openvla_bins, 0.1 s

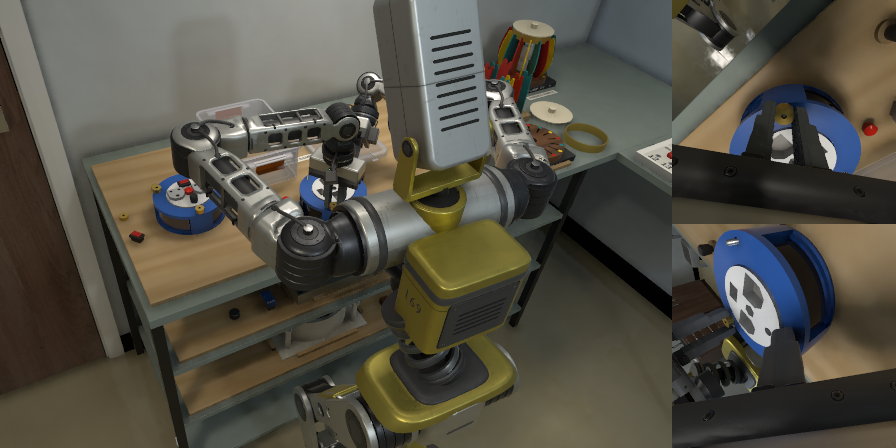R 33 -127 1354, -25 97 -5, 15 9 99, 0. L -4 -46 1257, -7 74 67, -92 -31 25, 18. Base. Camera 1705, 7 -74 -66

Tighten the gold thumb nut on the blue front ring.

128 128 128 128 128 128 0 128 128 128 126 145 143 0 128 128 128
